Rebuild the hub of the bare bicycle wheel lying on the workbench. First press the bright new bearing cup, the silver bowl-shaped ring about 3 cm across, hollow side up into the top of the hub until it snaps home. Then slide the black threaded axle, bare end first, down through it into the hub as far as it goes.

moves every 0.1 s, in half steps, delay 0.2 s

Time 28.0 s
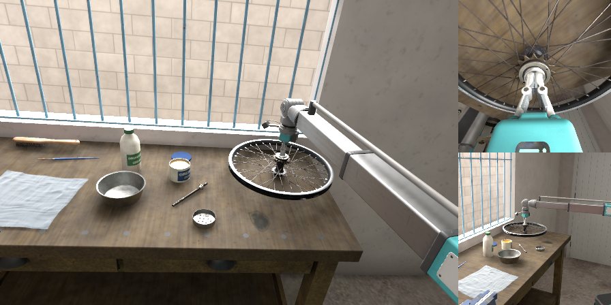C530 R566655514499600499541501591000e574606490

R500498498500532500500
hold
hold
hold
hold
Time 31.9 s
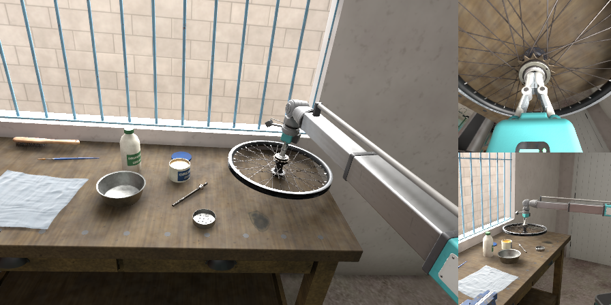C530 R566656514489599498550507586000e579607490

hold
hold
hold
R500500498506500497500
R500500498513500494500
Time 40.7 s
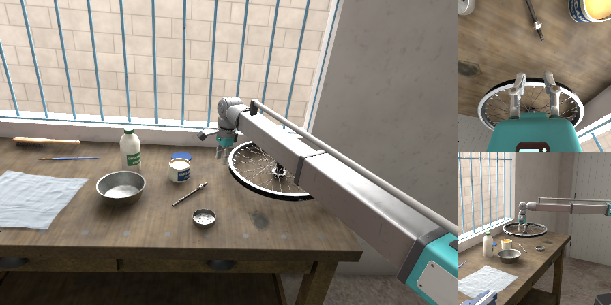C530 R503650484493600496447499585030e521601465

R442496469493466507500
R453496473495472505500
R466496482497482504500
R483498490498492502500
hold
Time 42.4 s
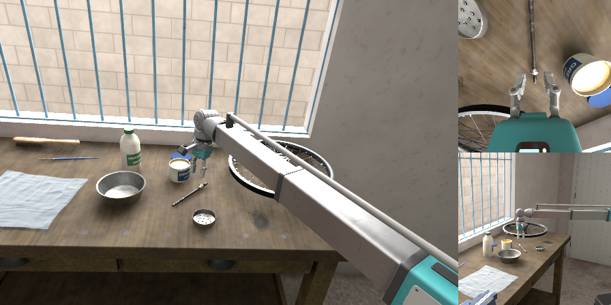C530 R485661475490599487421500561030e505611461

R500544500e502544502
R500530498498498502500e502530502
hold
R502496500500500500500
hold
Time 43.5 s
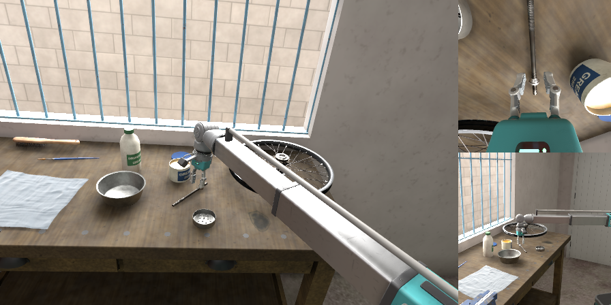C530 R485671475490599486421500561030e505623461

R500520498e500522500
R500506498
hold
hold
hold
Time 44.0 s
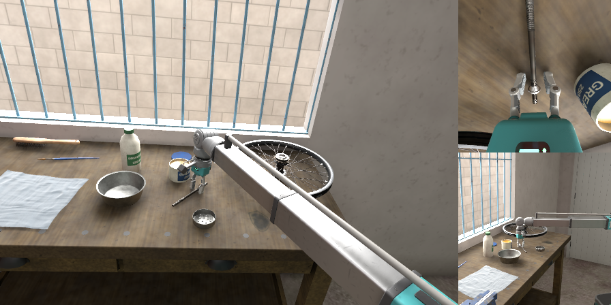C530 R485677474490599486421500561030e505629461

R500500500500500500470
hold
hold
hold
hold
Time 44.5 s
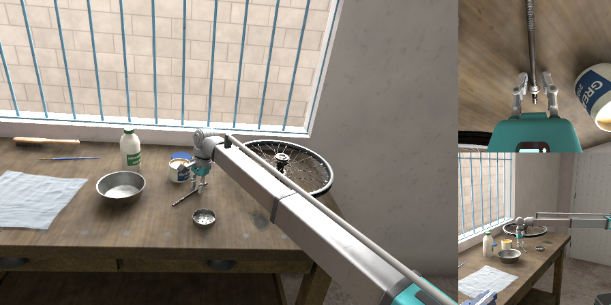C530 R485677474490599486421500561020e505628461

hold
hold
hold
hold
hold
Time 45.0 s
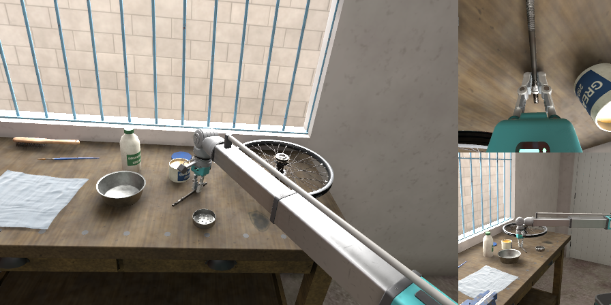C530 R485677474490599486421500561008e505628461

R500496500
R500488500e500488500
R500472500e500474500
R500458500e500462502
R502446500e502456502
R502438500e504456503
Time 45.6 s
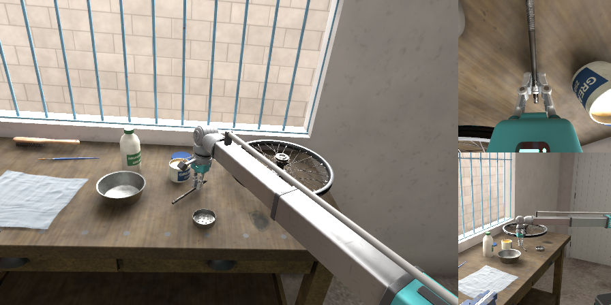C530 R485673475490599486421500561008e505626461

R500442500e502456502
R500442500e500456500
R500442498e500456500
R500442500e500456500
R500442500e500456500
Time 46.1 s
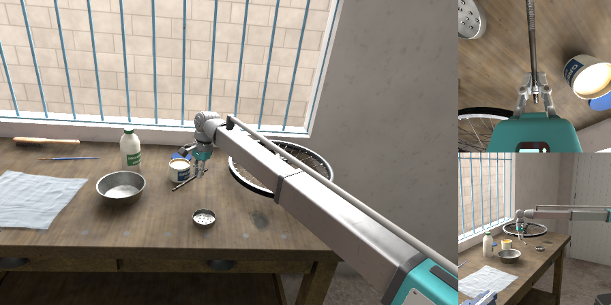C530 R485660475489598486421500561008e506613461

R500442500e500456500
R500442498e500456500
R500444498e500456500
R500454500e500456498
R502468500e500470498
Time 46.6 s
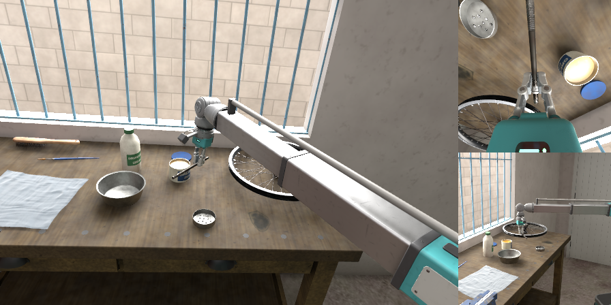C530 R485647474489598486421500561008e505601461

hold
R500500500
hold
hold
R519500510507502495500
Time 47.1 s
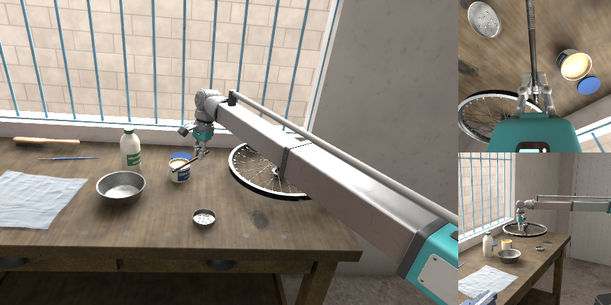C530 R485642475490599486421500561008e505594461

R539504524515506488500
R556504532520508483500
R567502538526508479500
R573496542528506479500
R575492541530506478500
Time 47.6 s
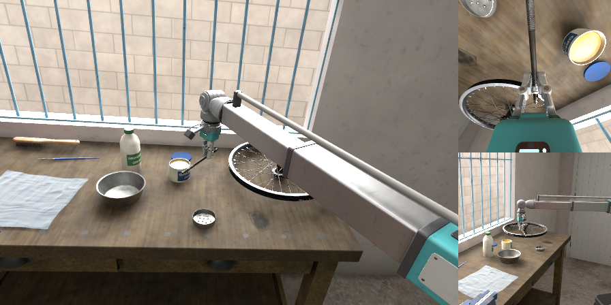C530 R496643481501600501424500565008e510594460

R577488541529506476500
R575486539529506476500
R573482540530504478500
R573476538530504478500
R575470535529504476500
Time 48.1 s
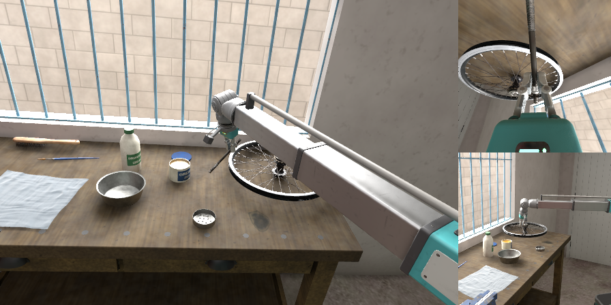C530 R515640491520595525427498568008e518594459

R574468533529502476500
R570464532527500477500
R568460532527500477500
R568456530527500475500
R568454526529500474500
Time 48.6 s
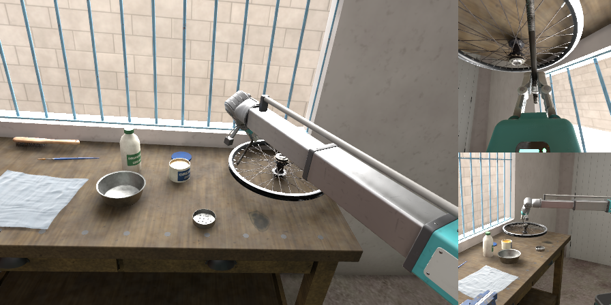C530 R534632501540578548427495568008e528594456

R563452525529498474500
R559448523527496475500
R557446519525496475500
R554444518525496475500
R552442516525496473500
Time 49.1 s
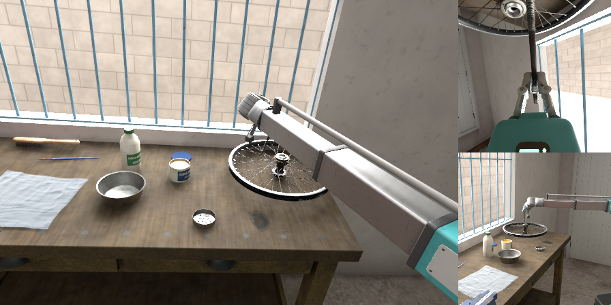C530 R553618509555549568424495565008e539594454

R548442512523494473500
R535452508519494478500
R523464505514496484500
R512480503
R504492502502500498500
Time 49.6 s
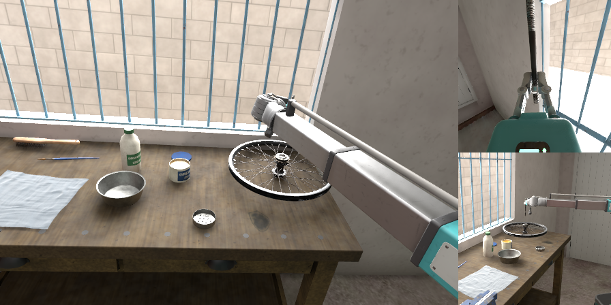C530 R564606512559524577421499561008e546594452

R500498500
hold
hold
R502508498e500512500
R502524498e500528500
R500540500e500538500
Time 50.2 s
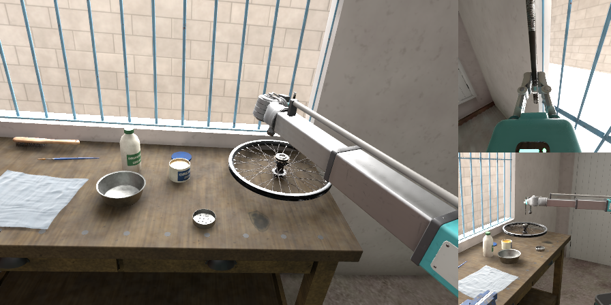C530 R565604512560521577421500561008e547594452

R500552500e500544502
R500556500e500544502
R500552500e500544502
R500548500e500544500
R500546500e500544500
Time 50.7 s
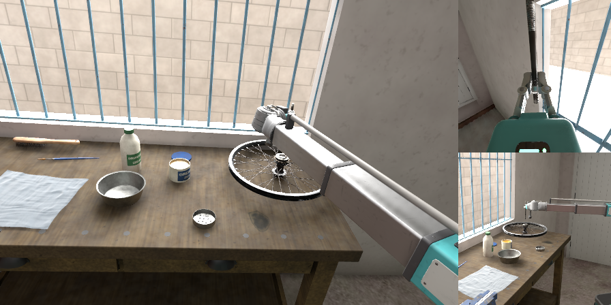C530 R565616512559523577421500561008e548604452

R500538500e500544498
R500524500e500530498
R500506498
hold
hold
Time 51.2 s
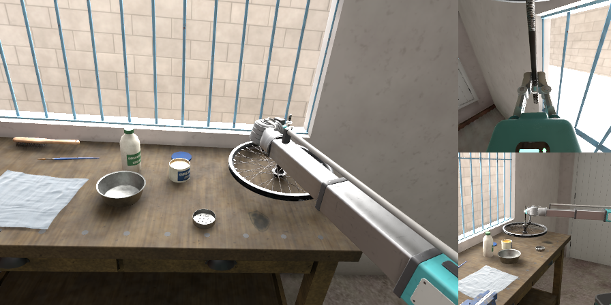C530 R565626512560521577421500561008e548615452

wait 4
R498500498
hold
R500498500
hold
hold
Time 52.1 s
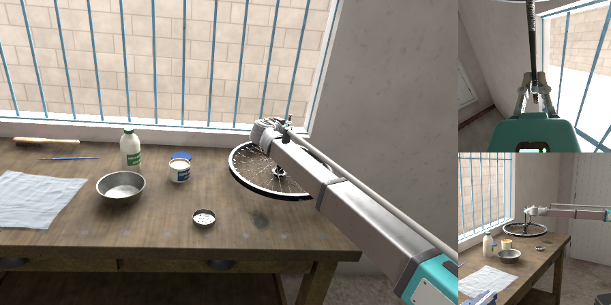C530 R564626512560521577421500561008e547615452

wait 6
R500500500
R500502500
R502504498e500508500
R502506498e500510498
R500508500e500512500
R500508500e498510500
R500508500e500510500
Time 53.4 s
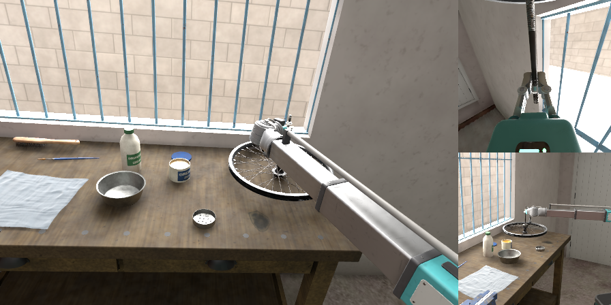C530 R565627512560521577421500561008e547616452

R500506500e500510500
R500506500e500510500
R500506498e500508500
R500504498e500506500
Re500504500
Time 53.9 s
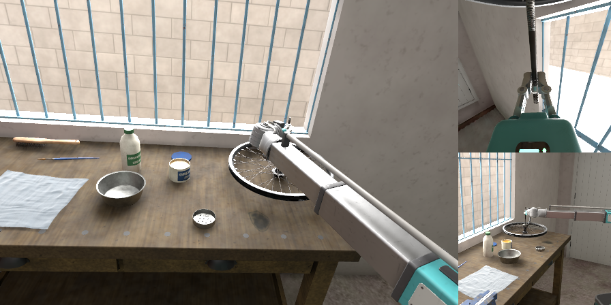C530 R564629512560521577421500561008e547618452

hold
hold
R500502500
R500514500e500516500
R502530500e500532500
R502544500e500540500
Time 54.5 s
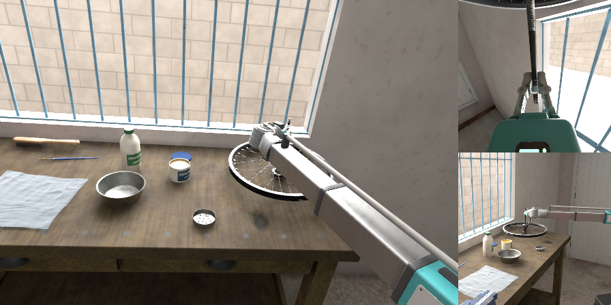C530 R564630512560521577421500561008e547619452

R500550500e500544500
R500550500e500544500
R500540500e500544500
R500524500502500498500e500530498
hold
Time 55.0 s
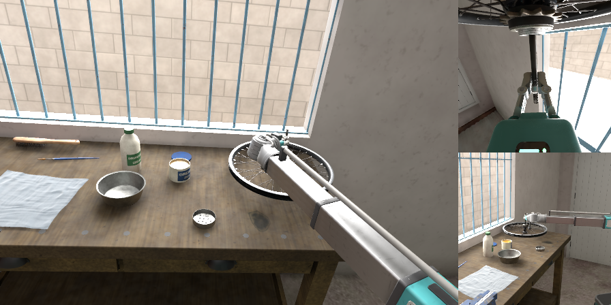C530 R564642512560522577421500561008e547630452

hold
hold
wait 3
R500500498
R500502498
R500504500
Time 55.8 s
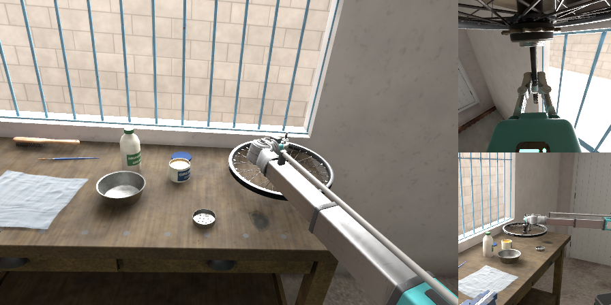C530 R564644512560521577421500561008e547634452

R502506500
R502506500
R500506500e500510500
R500508500e500510500
R500510500e500512500
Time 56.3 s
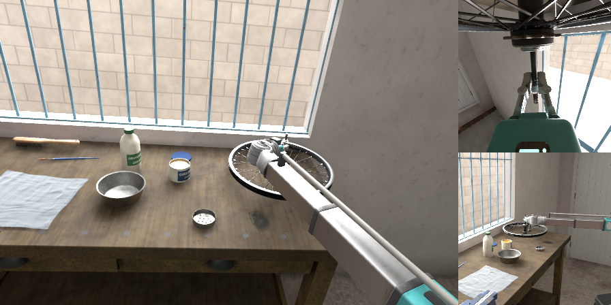C530 R565645512560521577421500561008e547635452

R500508500e500510500
R500508498e500510500
R500508498e500510500
R500508500e500510500
R500508500e500510500
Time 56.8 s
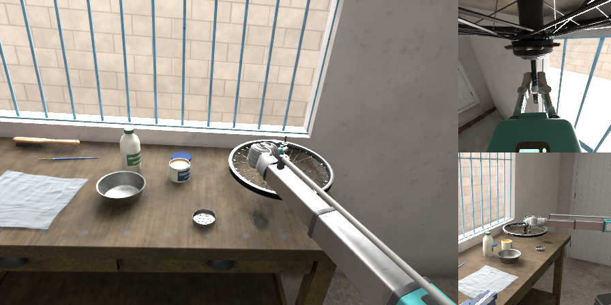C530 R564648512560521577421500561008e547638452

R500508500e500510500
R500508500e500510500
R500506500e500508500
R500500500
hold
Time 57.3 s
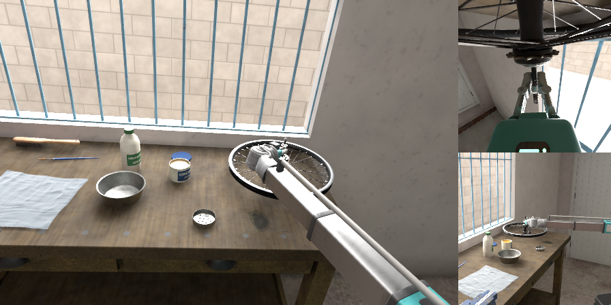C530 R564650512560520578421500561008e547641452

hold
hold
hold
R500500500500500500528
hold
hold
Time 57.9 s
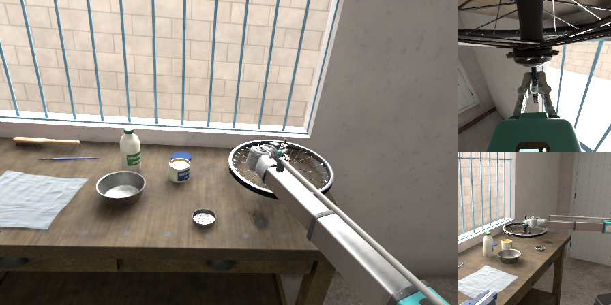C530 R564650512560521577421500561008e547640452

hold
hold
hold
hold
hold
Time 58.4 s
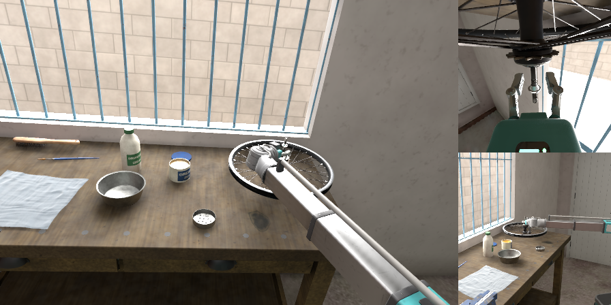C530 R564650512560521577421500561036e547640452

R488498483
R476498467
R464498452
R459500446
R464500454
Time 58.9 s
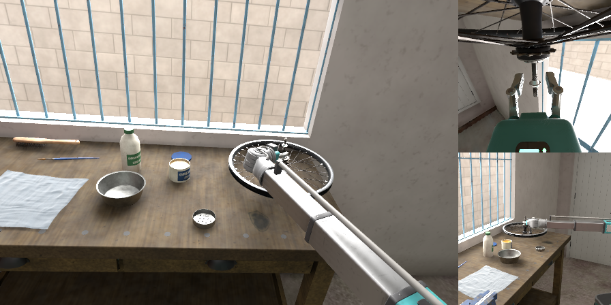C530 R561650507560520577421500561036e545640449

R474500467
R486500484
hold
hold
hold
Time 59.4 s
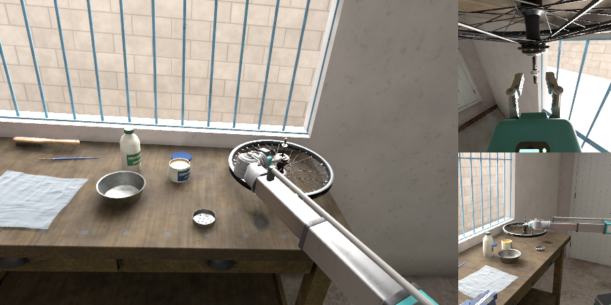C530 R554650498560520578421500561036e538640439

hold
hold
hold
hold
hold
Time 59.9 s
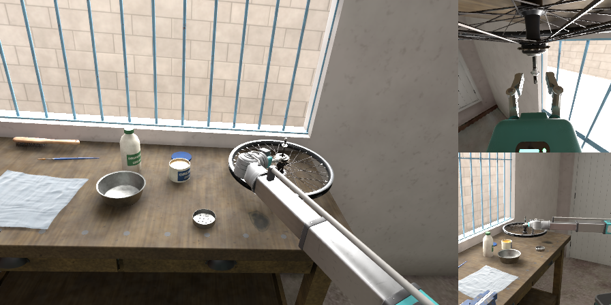C530 R554650498560521577421500561036e538640439

hold
hold
hold
hold
hold
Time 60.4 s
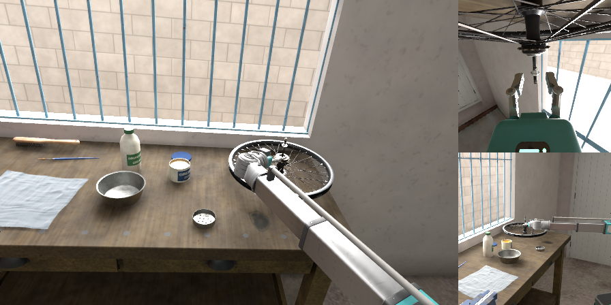C530 R554650498560521577421500561036e538640439

done
